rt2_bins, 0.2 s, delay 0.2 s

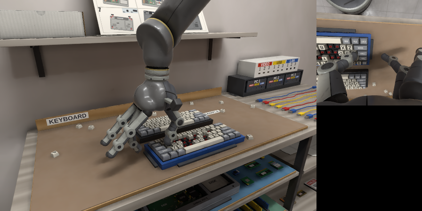R 531 -10 66, 4 7 -100, 38 92 8, 68, tips 0 -46 173, 30 124 157, 0 45 177, -30 124 157. Base. Camera 203 349 352, 61 -71 -35, -76 -65 -2

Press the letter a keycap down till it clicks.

0 128 128 147 128 128 128 155 128 134 121 128 128 128 128 122 119 128 128 128 128 128 128
